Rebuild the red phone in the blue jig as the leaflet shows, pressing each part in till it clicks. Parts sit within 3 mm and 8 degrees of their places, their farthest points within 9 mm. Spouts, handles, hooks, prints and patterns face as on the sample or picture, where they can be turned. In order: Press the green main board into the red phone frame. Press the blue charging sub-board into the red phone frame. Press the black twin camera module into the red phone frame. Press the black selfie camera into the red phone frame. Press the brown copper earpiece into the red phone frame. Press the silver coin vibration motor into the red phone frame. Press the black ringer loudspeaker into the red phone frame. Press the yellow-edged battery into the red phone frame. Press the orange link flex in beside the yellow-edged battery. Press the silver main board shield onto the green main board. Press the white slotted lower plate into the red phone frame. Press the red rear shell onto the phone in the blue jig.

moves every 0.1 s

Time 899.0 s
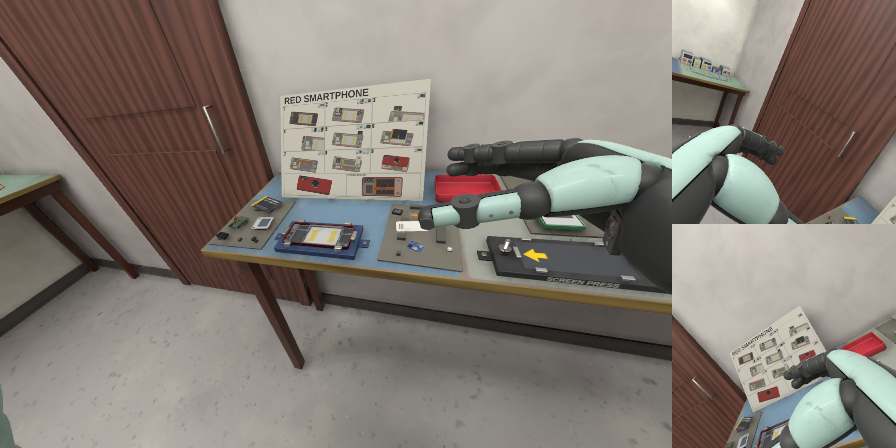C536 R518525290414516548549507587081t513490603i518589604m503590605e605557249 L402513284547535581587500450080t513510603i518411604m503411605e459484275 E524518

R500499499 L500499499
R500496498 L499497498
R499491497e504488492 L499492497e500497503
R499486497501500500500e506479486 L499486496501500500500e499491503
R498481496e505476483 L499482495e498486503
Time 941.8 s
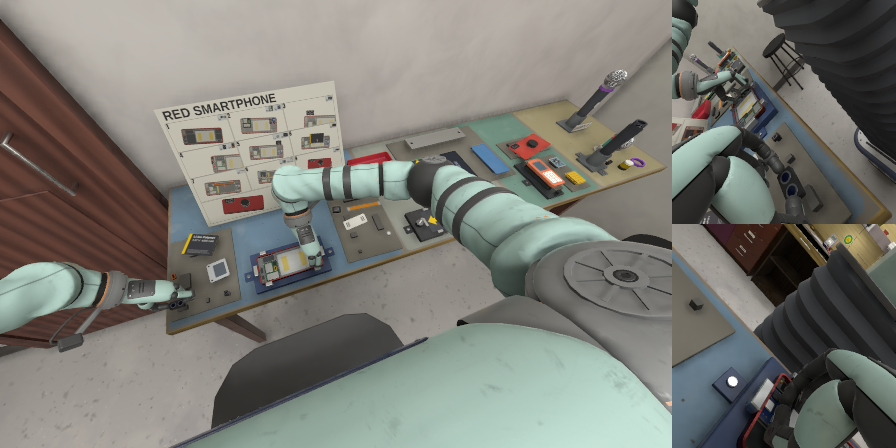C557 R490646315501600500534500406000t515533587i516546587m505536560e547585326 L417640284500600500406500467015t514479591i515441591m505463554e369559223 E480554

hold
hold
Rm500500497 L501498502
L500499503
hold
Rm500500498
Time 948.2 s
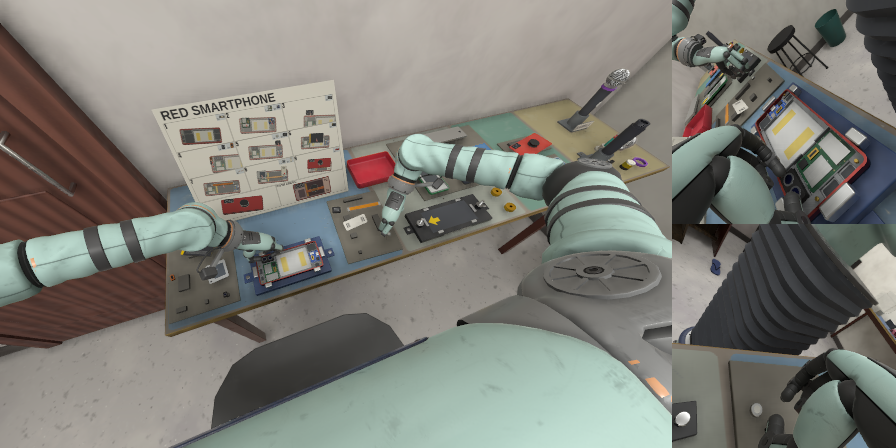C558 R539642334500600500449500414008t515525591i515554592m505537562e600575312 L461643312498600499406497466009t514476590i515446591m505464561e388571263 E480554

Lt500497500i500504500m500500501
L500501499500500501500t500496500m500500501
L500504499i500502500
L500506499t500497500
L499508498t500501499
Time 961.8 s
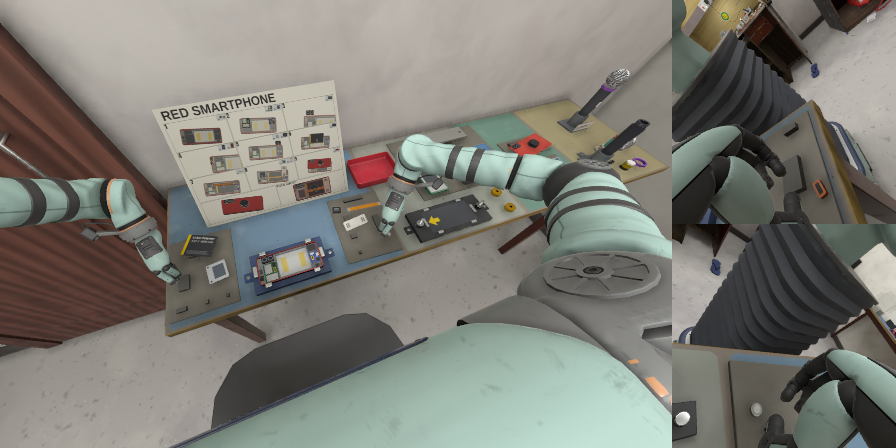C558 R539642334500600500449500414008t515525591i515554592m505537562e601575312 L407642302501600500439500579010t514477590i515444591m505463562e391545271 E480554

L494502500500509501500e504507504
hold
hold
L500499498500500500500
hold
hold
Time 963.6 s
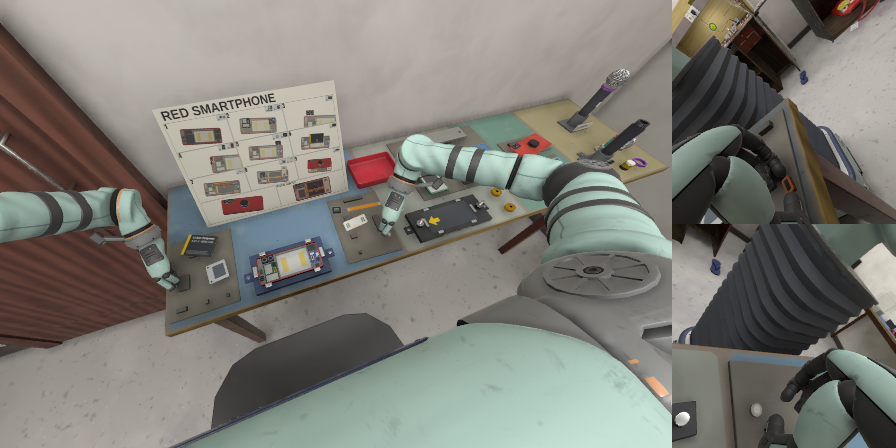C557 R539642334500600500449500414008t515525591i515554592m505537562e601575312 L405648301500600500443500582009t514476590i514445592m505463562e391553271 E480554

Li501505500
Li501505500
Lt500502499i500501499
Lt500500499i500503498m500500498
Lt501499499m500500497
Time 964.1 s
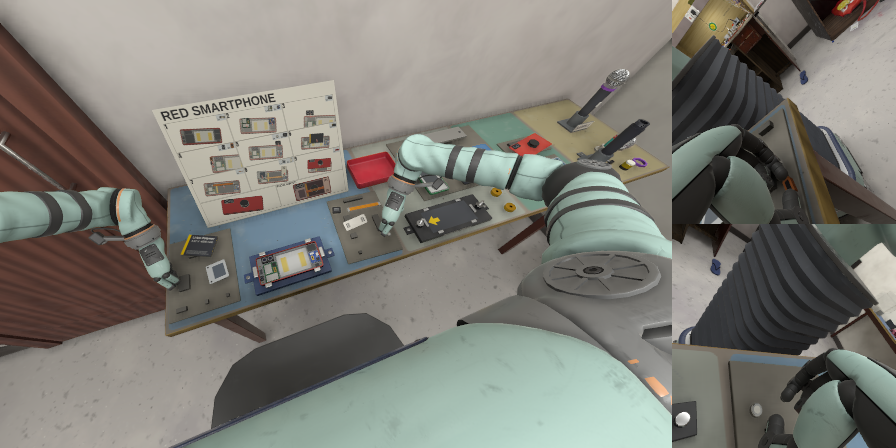C557 R539642334500600500449500414008t515525591i515554592m505537562e601575312 L405648301500600500443500582005t514474590i515450591m505463562e391553271 E480554

Lt501497499
Lt501496499i501503499m500500497
hold
Lm500500497
L500496499
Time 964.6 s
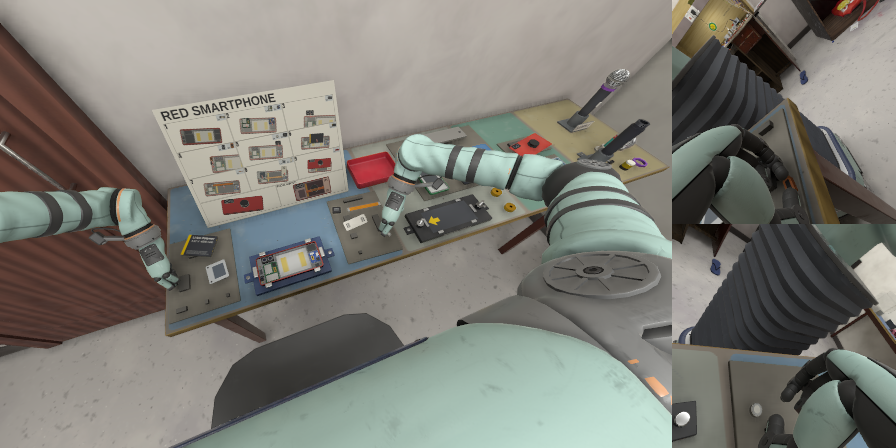C557 R539642334500600500449500414008t515525591i515554592m505537562e601575312 L405648301500600500443500582004t515473590i516450591m506463558e391553271 E480554

L500493499i500504499m500500498
L503488499
L510482499500501500500t500495498i500505498m500500498
L522482500500503500500
L537487501501505500500
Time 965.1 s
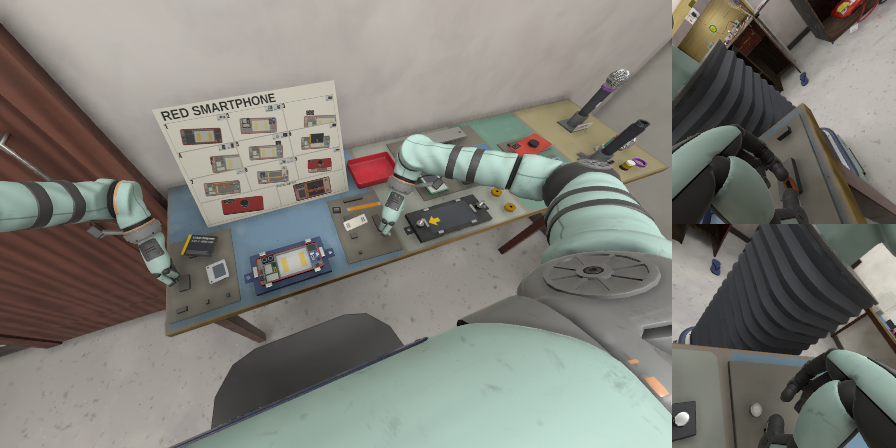C557 R539642334500600500449500414008t515525591i515554592m505537562e601575312 L410642301500600500444500583004t514473590i515450592m506463555e391547271 E480554

L547493502501506500500t501495498m500499498
L551496502500506500500
L551497502500506500500
L551499502500506500500
L550499502500506499500
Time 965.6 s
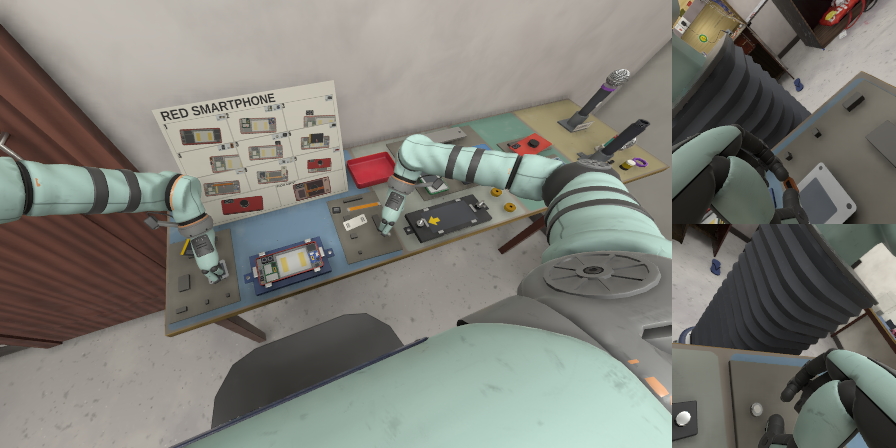C558 R539642334500600500449500414008t515525591i515554592m505537562e600575312 L437640303499600501455499589004t515473590i515450592m506462553e402546280 E480554

L550499502501506499500
L544501501501505500500
L535503501501504500500
L522503500
L508501499500501499500
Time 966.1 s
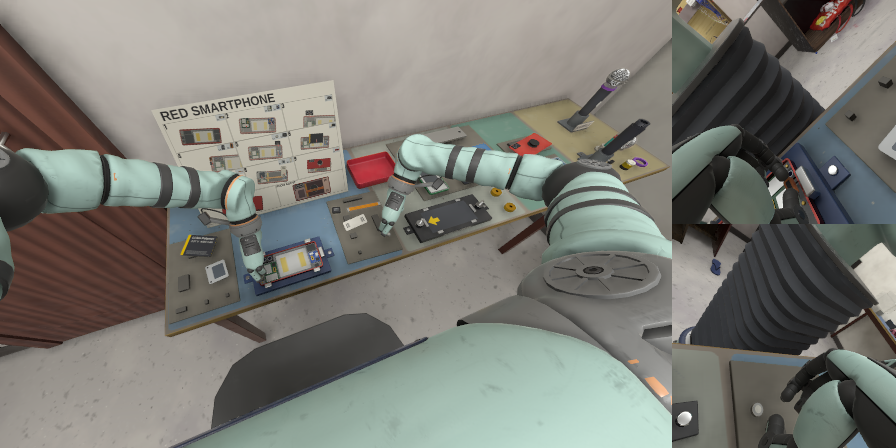C558 R538642334500600500449500414008t515525591i515554592m505537562e600575312 L458642304499600502463498593004t515473590i515450592m506462553e415550287 E480554

hold
hold
hold
hold
R502504497 L500501499
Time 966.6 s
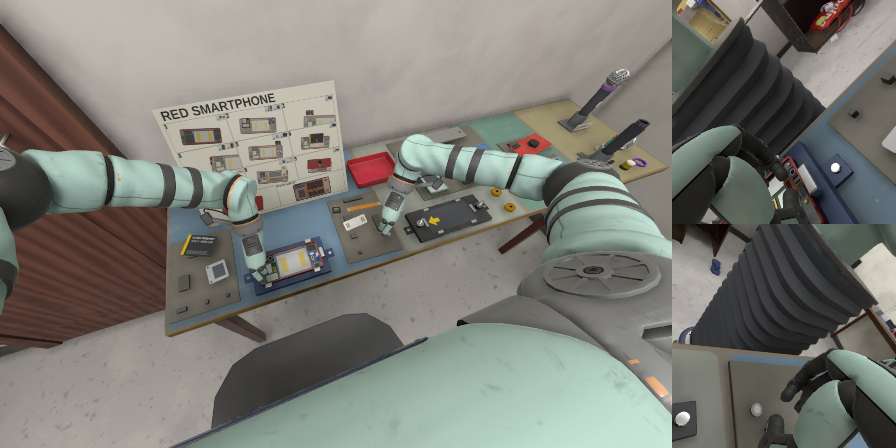C557 R539642334500600500449500414008t515525591i515554592m505537562e600575312 L459642304500600502463498593004t515473590i515450592m506462553e415550287 E480554

R504509495 L500504499
R503509495501499500500 L500505498
R501508497 L500504498
R500506498 L499502498
R499505498 L498501498
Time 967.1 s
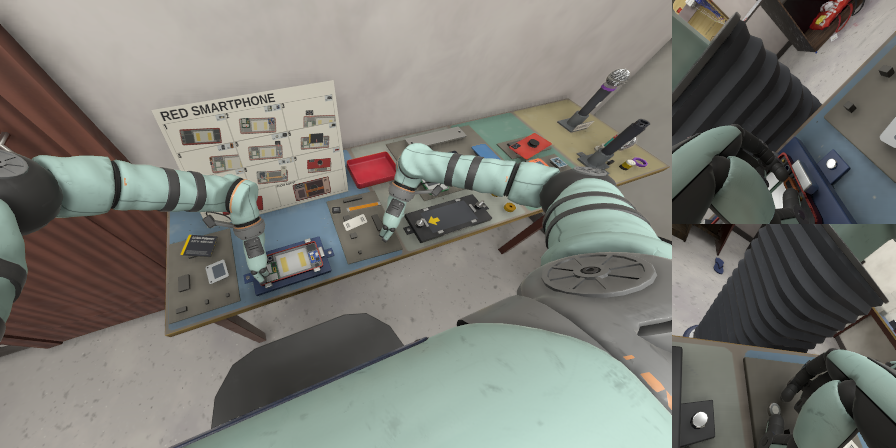C558 R540648333500600500450500413008t515525591i515554592m505537562e600578311 L459644304500600502463498593004t515473590i515450592m506462553e416552287 E480554

hold
hold
hold
hold
Rt500503500i500497500 Lt501496498i501504498
Rt500505500i500495500 Lt500499500i500501500
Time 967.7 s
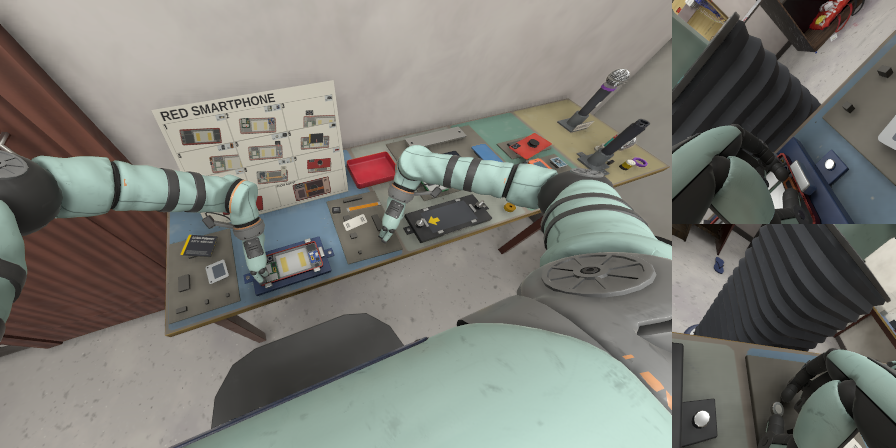C557 R540648333500600500450500413007t515525591i515554592m505537562e600579311 L459645304500600502463498593004t515473590i515450592m506462553e415552287 E480554

Ri500495500 Lt500501500i500499500
Ri501494500 Lt500502500i500498500
Rt500496500i500498500 Lt500503500i500497500
Rt500499499i500498498
R500499499t501502498i501497497m500500497
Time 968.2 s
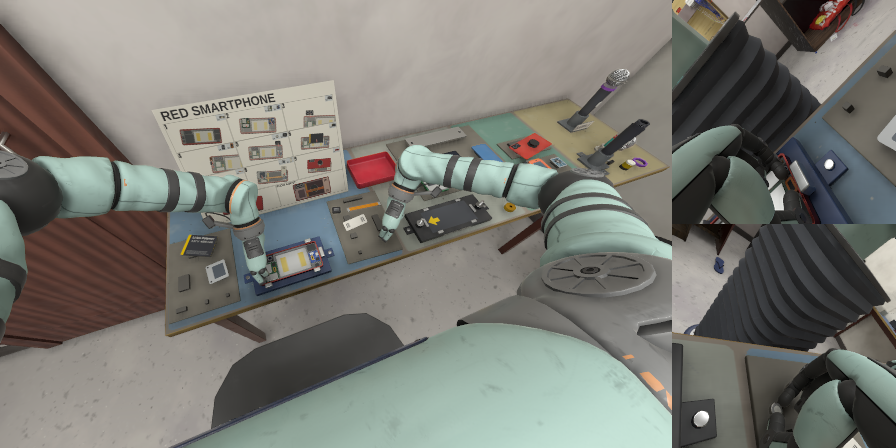C557 R540648333500600500450500413003t515527591i515548592m505537562e600579311 L459645304500600502463498593008t514475590i515448591m506462553e416552287 E480554

Rt501504498i501496498 L500496499i499498500
L500494499t500501500
Rt500503499m500500497 Lt500499500m500501503
Rt500504499i500496499 Lt500499500i500499500m500500505
Rm500500497 Lm500500505
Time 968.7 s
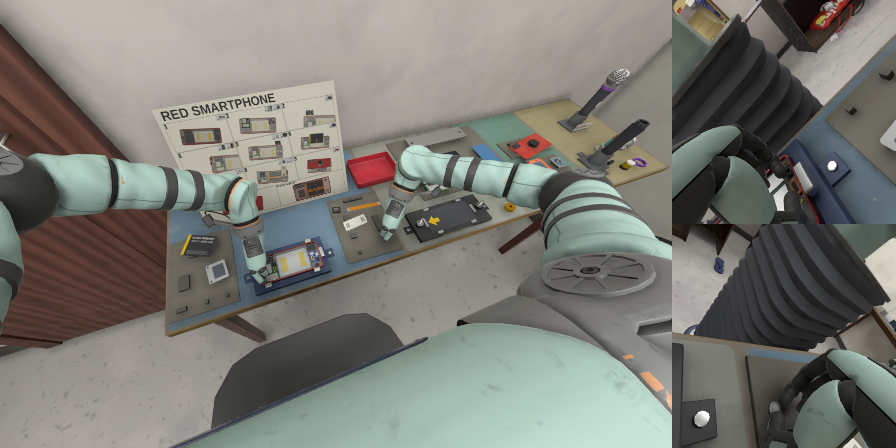C557 R540648333500600500450500413002t515527590i516547591m506537557e600578311 L459644304500600502463498593008t514476590i515446591m506463555e415551287 E480554

Rt500505498m500500497 Lm500500505
L499499499500501501500t500498500i500503500m500501505
R500495499 L499499499501502501500t500496500i500505500
R500490499500501500500i501496498m500501498 L499498499502502501500t500496500
R499483499500504500500 L499498499502502501500i500505500
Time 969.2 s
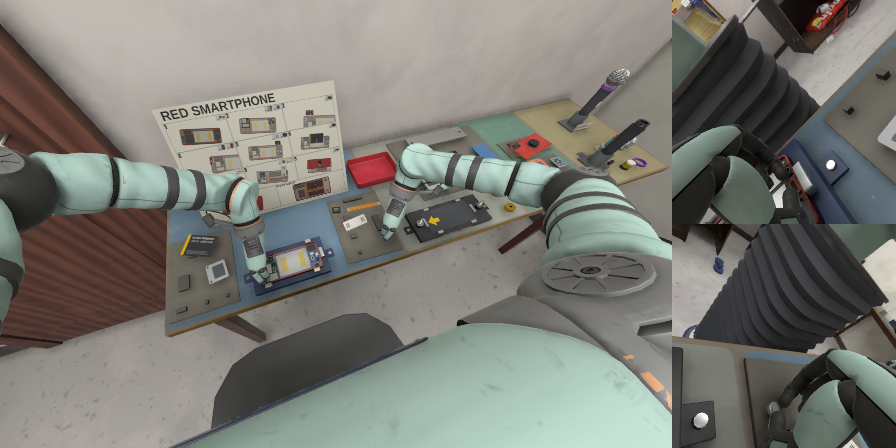C558 R540647333500600500449500414002t515528590i515547592m506537554e601577311 L459644304498600503465497594003t514472590i515450592m506464562e416551287 E480554

R499479498500508500500 L499499499502502501500t500498500i500503500
R499484498500513500500 L499502498
R500492499500517500500 L500504498501501500500t500497500i500501500
R500496499500518500500 L500505499t500500499i500502499
R499498499500519500500 L499507499t501498499i501504499m500500498
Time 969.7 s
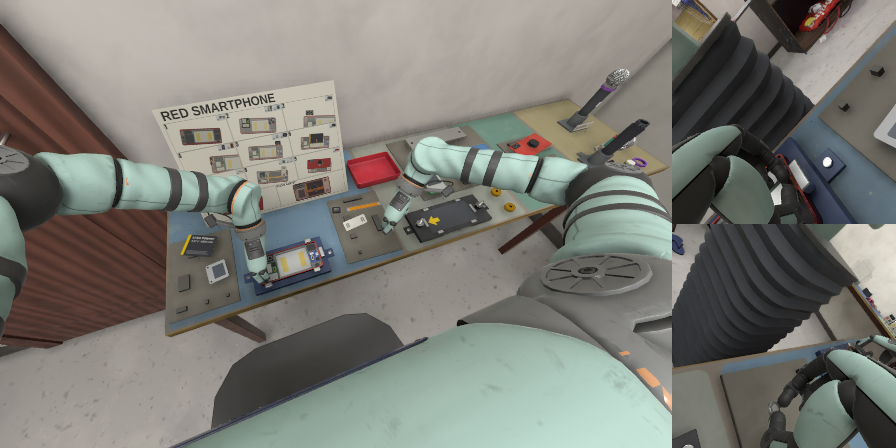C557 R540640333501600500429501430002t515528590i516547592m506538553e607573308 L459645304498600505467495594000t515470590i516453591m506464562e417551288 E480554

R499498500500519500500 L499509500t501497499i501504499m500500497
R499499499500517500500 L498511500
R499499500500511500500 L497511500t500498500m500500497
L497511501
hold
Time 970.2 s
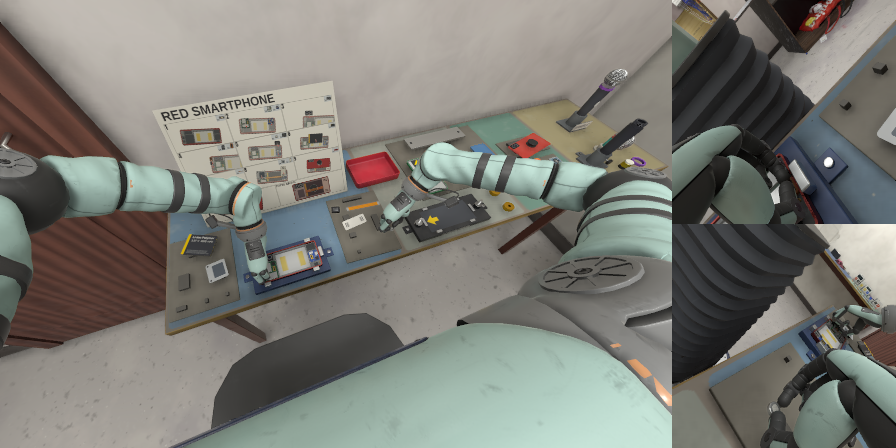C557 R539640334501600500414501449002t515528590i516547592m506538553e610571305 L458646305498600505467495594000t515468588i517456588m506464558e416552289 E480554

Lm500500497
hold
hold
R498499501 Lm500500498
hold
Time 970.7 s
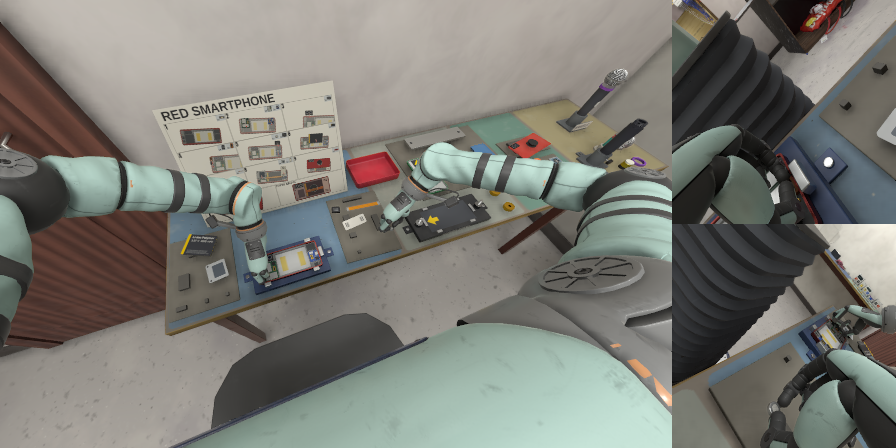C557 R539640334501600500414501449002t515528590i516547592m506538553e610572305 L458646305498600504467495594000t515468588i517456588m506464555e416552289 E480554

R498499501
Lm500499499
hold
Rt501505498i501495497
R497499500 L497505501t500502503i499499504
R494499498 L497495501t499511508i498490507m500501504
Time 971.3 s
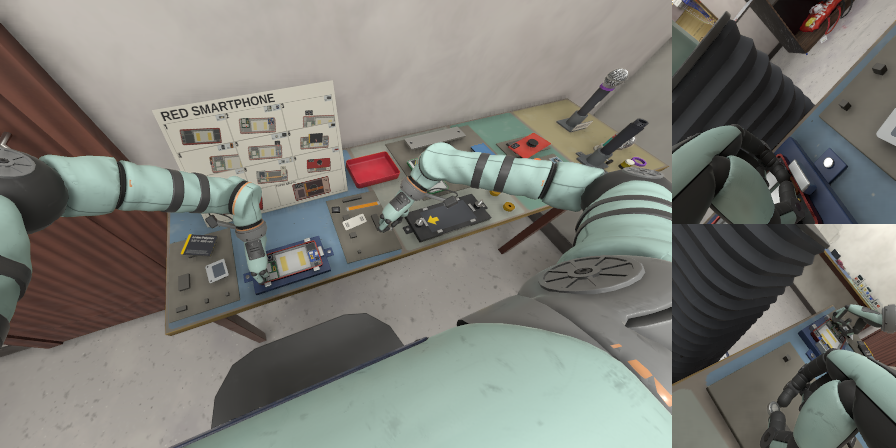C557 R539640334501600500414501449002t515528590i516547592m506538553e609572305 L458645304498600505467495594000t515468589i516455590m506463553e416552289 E480554

R491499496500501500500 L494487503501494499500t498524510i497475510m500500505
R489498494 L490484503500484499500t498526508i497473509m500502507
R487497492500501500500 L486487503500477499500i498478504m500500506
R485498491500502500500 L485492503500474499500t499510501e475496487
R483498490500502500500 L484495504500473499500e476498486
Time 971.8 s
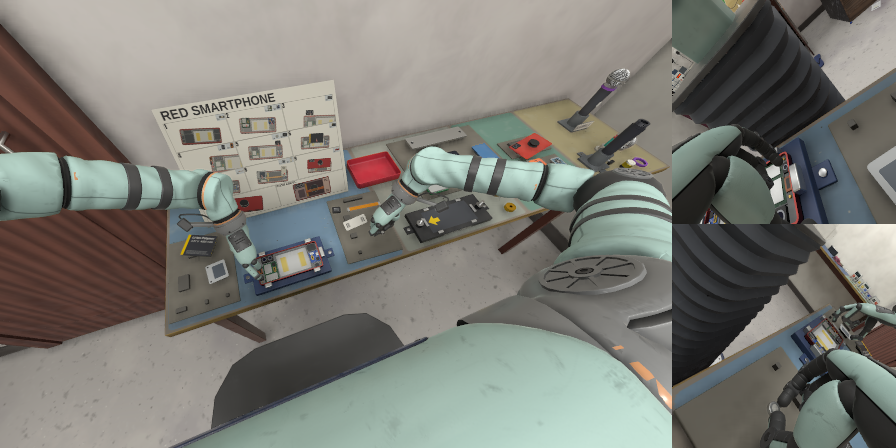C558 R532640330501600500413501451002t515528590i516547592m506538553e609573306 L452640307498600504435495576039t513496599i513424600m506464562e407548283 E480554

R482499490500502500500 L484497505500472498500e476500485
R481499490500502500500 L484498505500472498500e476500483
R481499490500503500500 L484499505500473499500e477501482
R481498490 L484498505500473499500
R481499490500502501500 L484499505500473499500
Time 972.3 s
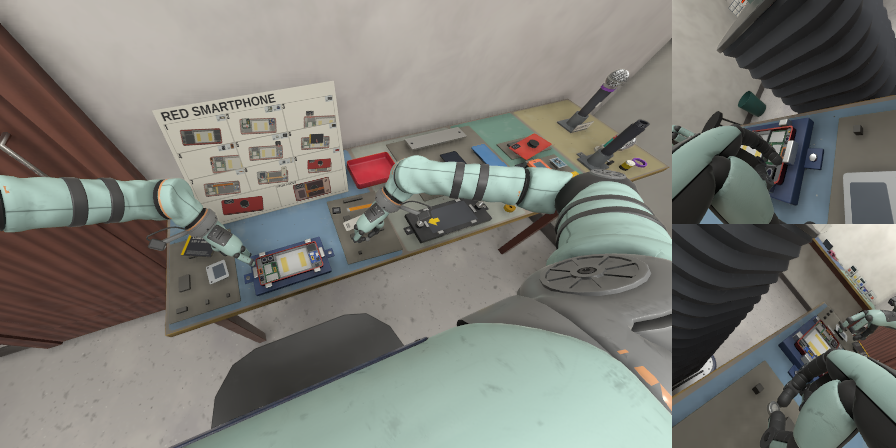C557 R523641325501600500411501454002t515528590i516547592m506538553e605576308 L445639310498600503407497537041t513497599i512424600m506463562e394548274 E480554

R481499490500502501500 L484499505500473499500
R482498490501502500500 L484499505500472499500
R482499491501502500500 L484499505500473499500
R481499490500502500500 L484499505500473499500
R482499490500502500500 L485499505500473499500
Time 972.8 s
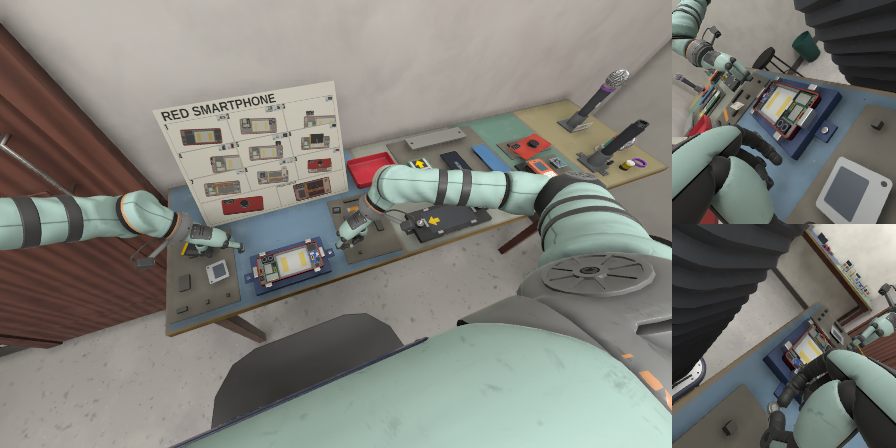C557 R512641320501600500409501458002t515528590i516547592m506538553e600580311 L435639314499600502402500479041t513497599i512424600m506463562e385547265 E480554

R482498490500502500500 L485499505500473500500
R482498491500503500500 L485498505500473500500
R481499490 L485498505500472499500
R481499490500502500500 L484499505500472499500
R482499491500502500500 L484499505500473500500
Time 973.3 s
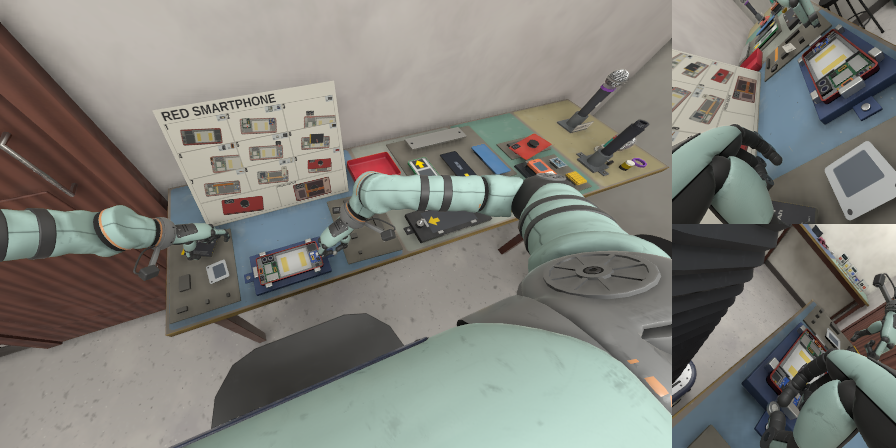C557 R501641315501600500407501462002t515528590i516547592m506538553e593584314 L426639317500600501427501432041t513497599i512424600m506463562e383541262 E480554

R483499491500502500500 L485499505500473500500
R484500491500502500500 L485499505500472500500
R485500492500502500500 L485499505499472500500
R487500493 L485500505499473501500
R490500494501501501500 L486500505500473501500
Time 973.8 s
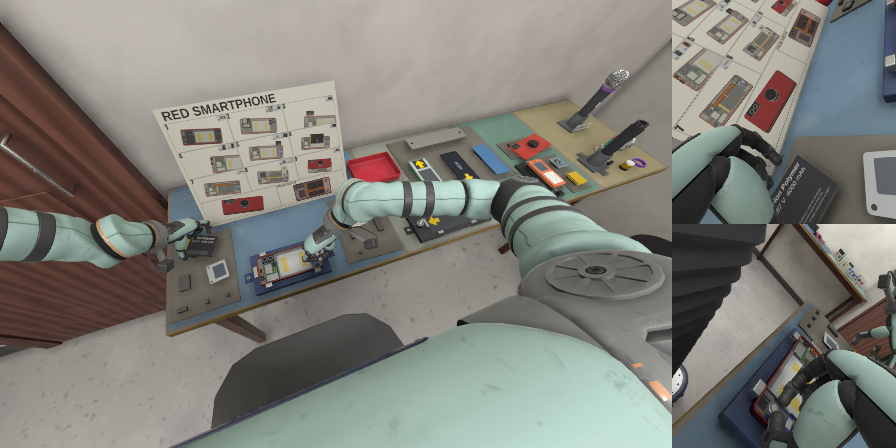C557 R493641312502600500406502465002t515528590i516547592m506538553e586588316 L419640320500600500467500406041t513497599i512424600m506463562e387534266 E480554

R493501495 L485501506500473500500e505501506
R495501496500501500500 L489501504500480500500e501503502
L495500500500491501500e500503501
hold
hold
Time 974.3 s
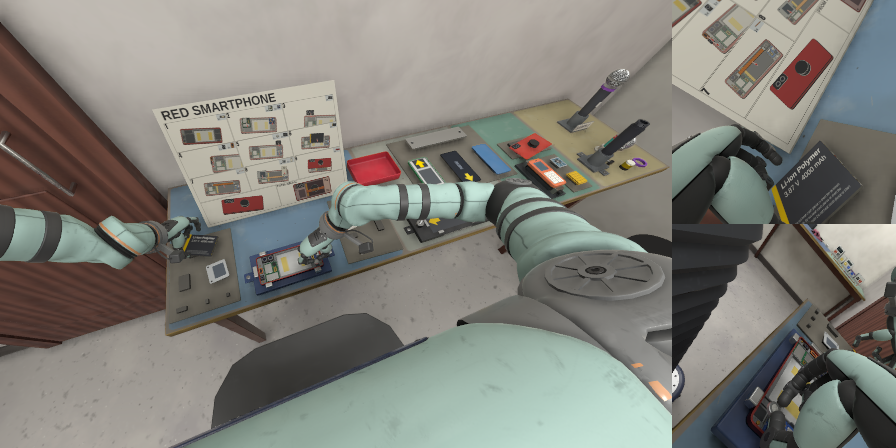C557 R491642310501600500406501467002t515528590i516547592m506538553e584589316 L414640322500600500495500400041t513497599i512424600m506463562e388534267 E480554

L501498500500500500500
hold
hold
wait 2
R502499498
hold
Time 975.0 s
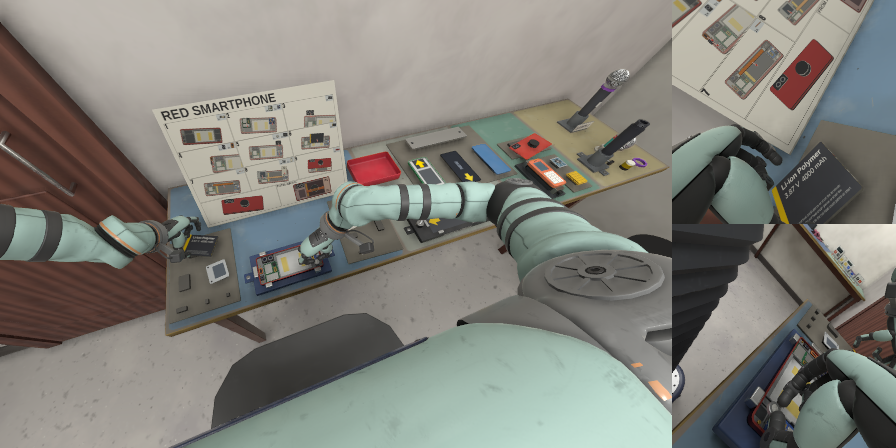C557 R492642310501600500406501466002t515528590i516547592m506538553e584589315 L414640322500600500495500400041t513497599i512424600m506463562e388534267 E480554

hold
hold
R500501499
R500503499
R500504499
R500504499
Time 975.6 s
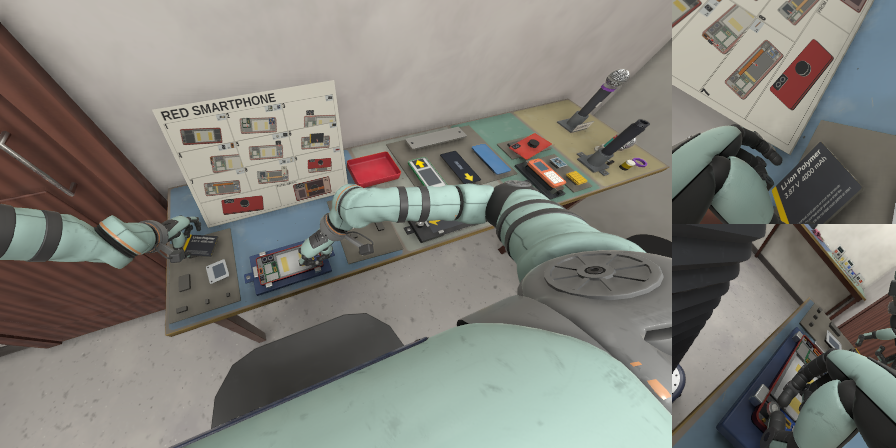C557 R491644310501600500406501466002t515528590i516547592m506538553e584590315 L414640322500600500495500400041t513497599i512424600m506463562e388534267 E480554

R500502498
R501501498
R501500498
hold
hold
Rt501504499i501496498
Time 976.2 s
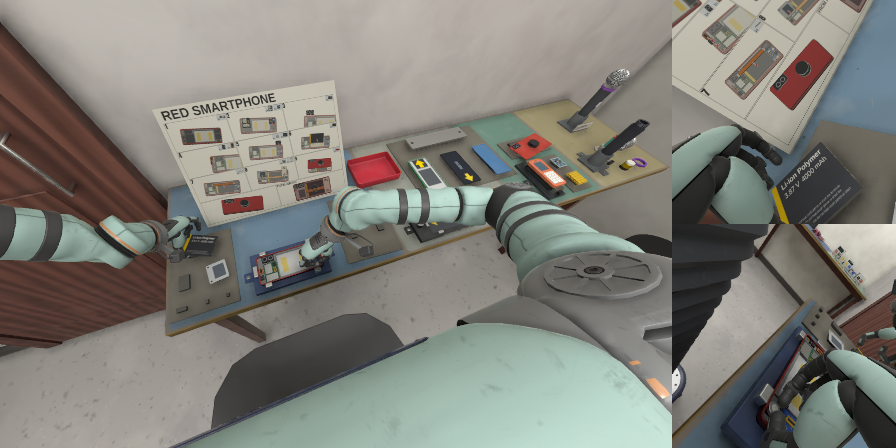C557 R492645310501600500406501467002t515528590i516547592m506538553e584591314 L414640322500600500495500400041t513497599i512424600m506463562e388534267 E480554

Rt500501499i500499499
Rt500499500i500501500
Rt500498500i500502500
Rt500497500i500503500
Rt500498500i499505500m500499504
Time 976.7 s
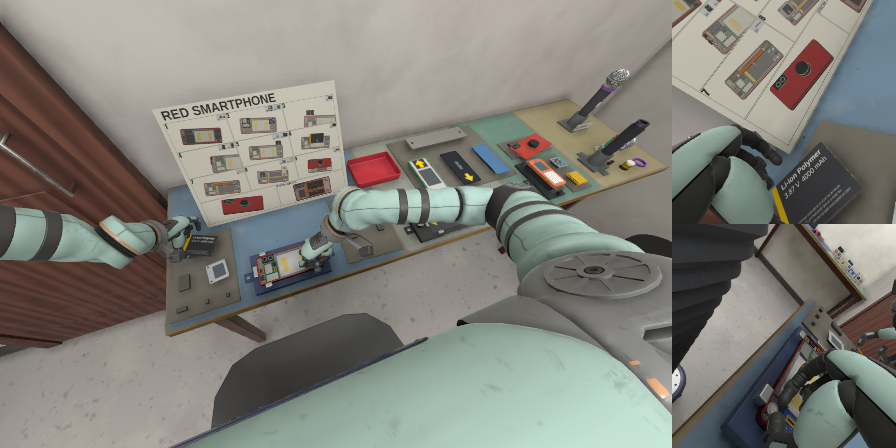C557 R492645310501600500406501466005t515526590i516549592m506538553e584591314 L414640322500600500495500400041t513497599i512424600m506463562e388534267 E480554

Rt499500500m500498506
Rt500501500i499502500m500499506
R500498499
R500496499
R500495499m500500502
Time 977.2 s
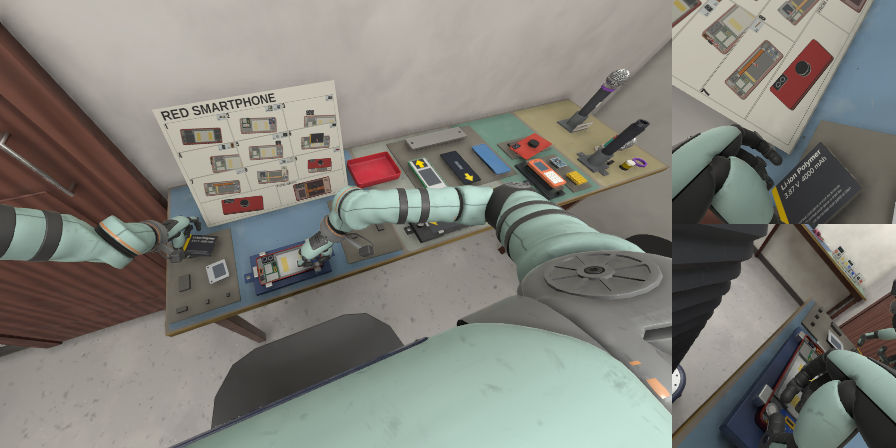C557 R491644310501600500406501466006t515526590i515552592m506536559e584591315 L414640322500600500495500400041t513497599i512424600m506463562e388534267 E480554

hold
Rm500500502
hold
hold
R505496500496500500500
R509496501491500501500
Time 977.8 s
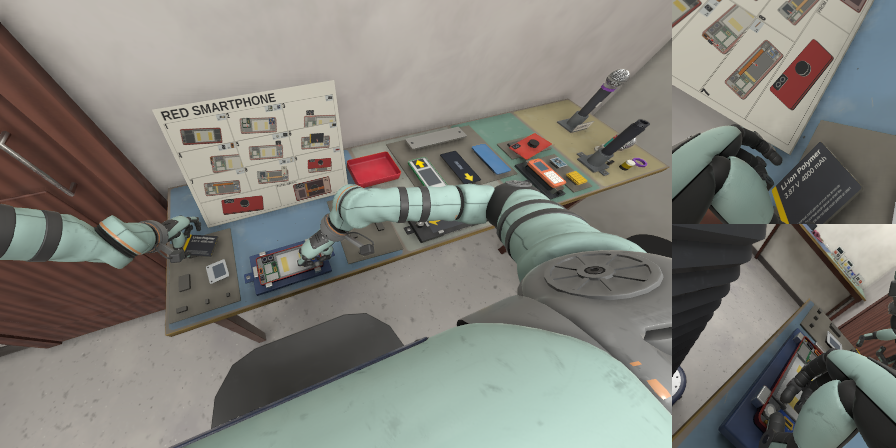C557 R492643310501600498406501466005t515526590i515552592m506536562e585590315 L414640322500600500495500400041t513497599i512424600m506463562e388534267 E480554

R509500501491501502500
R508503501493501501500
R505505500496500500500
R501506499
R500506499
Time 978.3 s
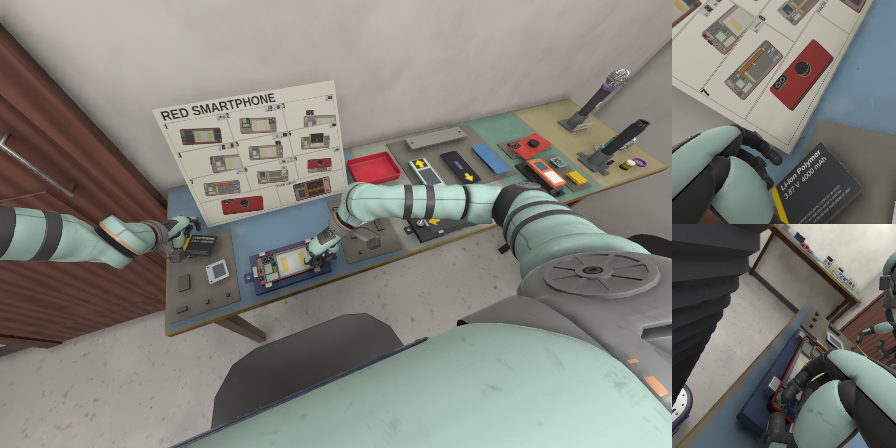C557 R495645310500599487406495467005t515526590i515552591m506536562e587590314 L414640322500600500495500400041t513497599i512424600m506463562e388534267 E480554

R501508499i500501501
R501510499
R502512499i499503503
R503511499i499504505
Ri498504506
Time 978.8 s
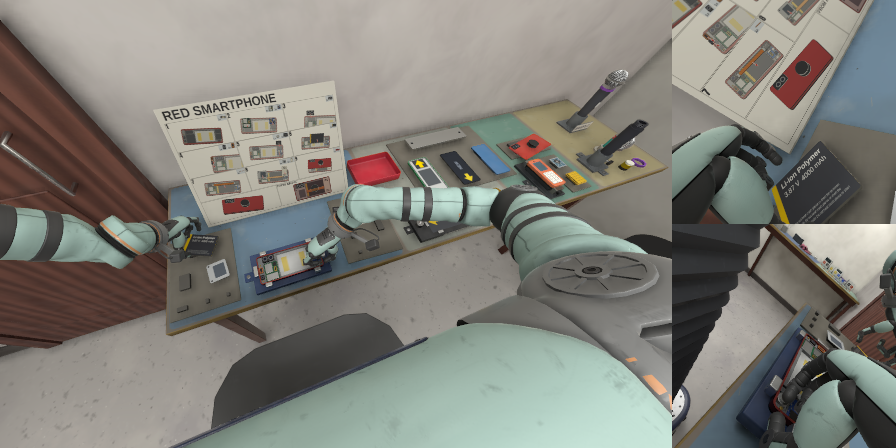C557 R494647311498599487406494468004t515527590i516550587m506536562e586591314 L414640322500600500495500400041t513497599i512424600m506463562e388535268 E480554

Rt500499500i498505506
Ri498505507
R503509499t499494501i497511508
R503500499t499491500i496517508
R503490502t499493500i496519508
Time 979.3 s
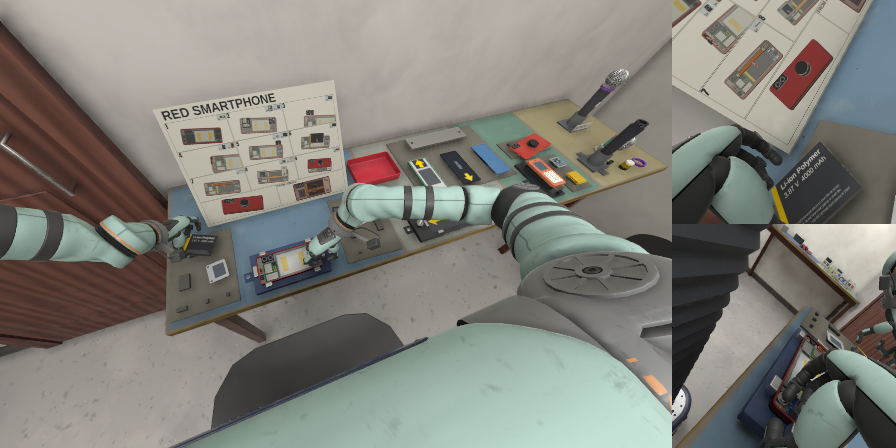C557 R495645310499599487406495467014t514520590i514557592m506536562e587590314 L414640322500600500495500400041t513497599i512424600m506463562e388535267 E480554

R503483512501502499500i497519506
R505481524503504499500i499508501
R508486535504506499500i501495497
R510494543504507499500i501491496
R510497546504507499500i501493497
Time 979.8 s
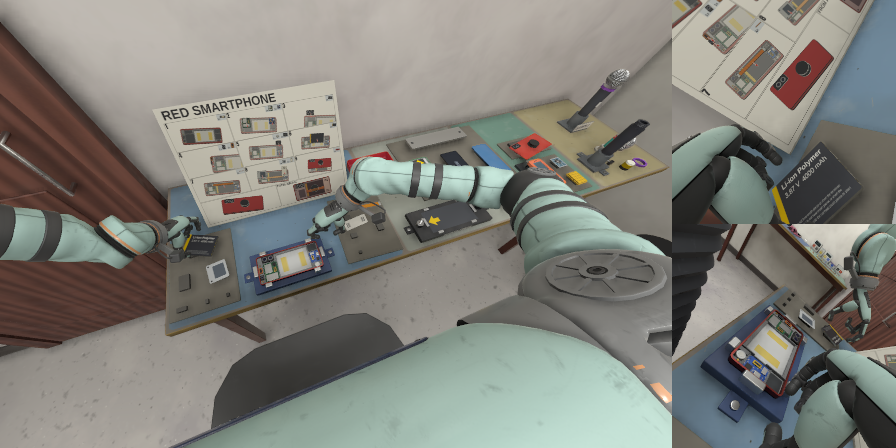C557 R499639329499600492403498477019t514518590i513563592m506536562e589584316 L414640322500600500495500400041t513497599i512424600m506463562e388534267 E480554

R510498547504507499500
R510499547505508499500 L500499499
R509501545505508499500i500499500
R507505538504506499500
R506507528503504500500
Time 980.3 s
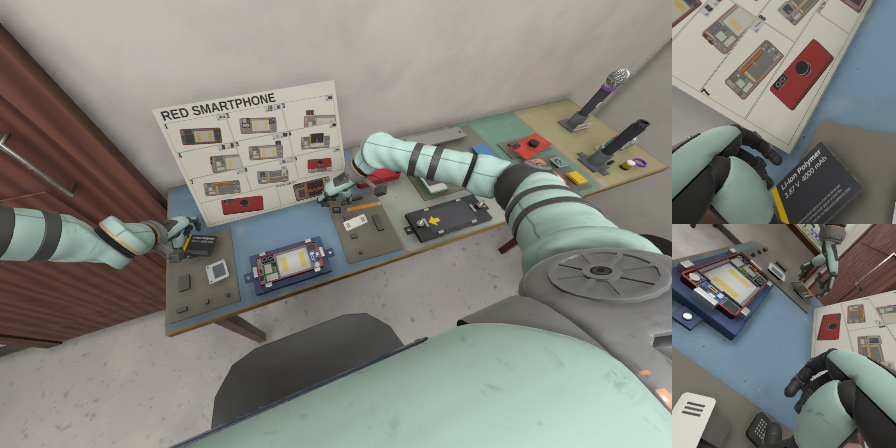C558 R503641351500600498401500488018t514518590i514561592m506536562e586582318 L414640322500600500495500400041t513497599i512424600m506463562e388534266 E480554

R504505514502503500500
R501501503
hold
hold
hold
R500504495501500500500
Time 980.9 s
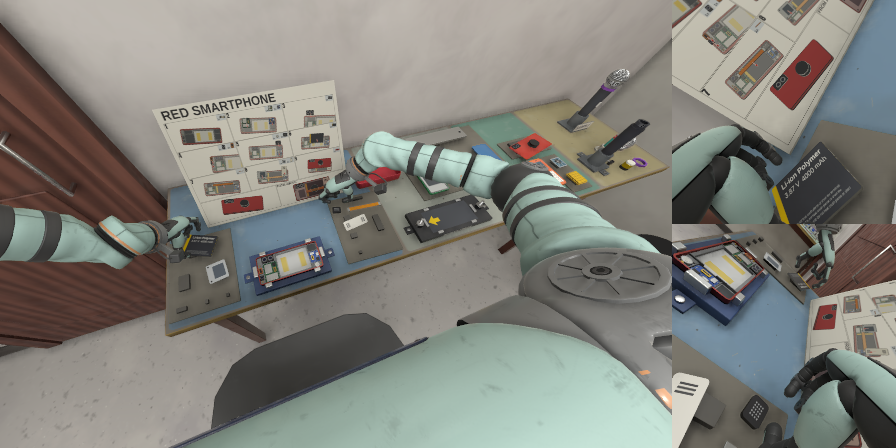C557 R504642355500600499400500491018t514518590i514561592m506536562e585583319 L414640322500600500495500400041t513497599i512424600m506463562e388534267 E480554

R500509492
R500510493501499500500
R501509496
R501507498
R500505498
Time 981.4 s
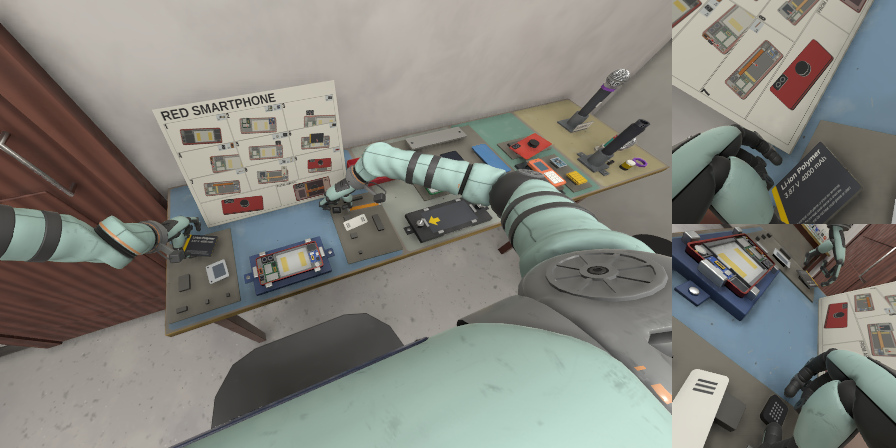C557 R504648353500600501400500490018t514518590i514561592m506536562e585586317 L414640322500600500495500400041t513497599i512424600m506463562e388534267 E480554

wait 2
R500499499
hold
Rt500502500i500497500
Rt501508500i501491500
Rt501505500i501497499
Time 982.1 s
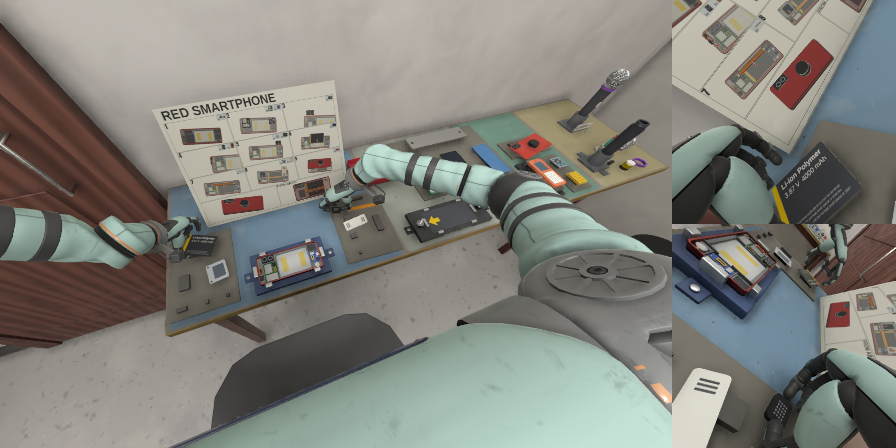C557 R504648353500600501400500490012t514522591i514556592m506536562e585586317 L414640322500600500495500400041t513497599i512424600m506463562e388534267 E480554

Rt500502499i500497498m500500499
Rt500502499i500498498m500500497
hold
Rm500500497
Rt500503499i500497499m500500497
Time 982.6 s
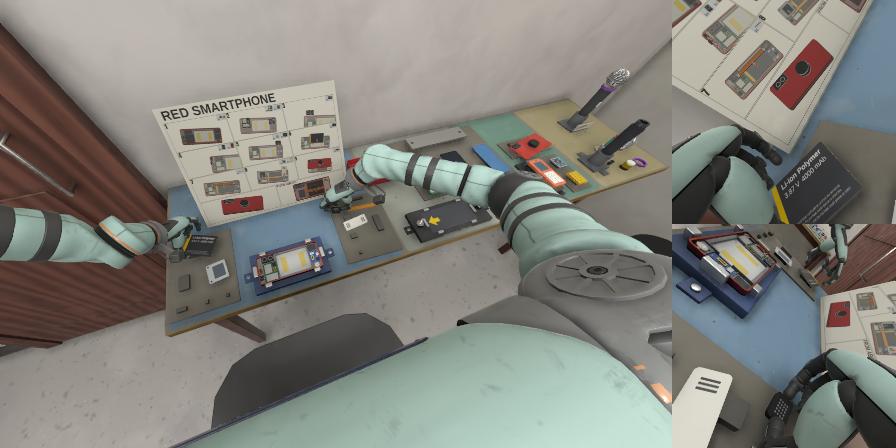C557 R504648353500600501400500490011t514523590i514557591m506536558e585586317 L414640322500600500495500400041t513497599i512424600m506463562e388534267 E480554

hold
R500498499m500500498
R500494499t501503499i501496499m500501498
R500490499t501504499
R499485496m500501498
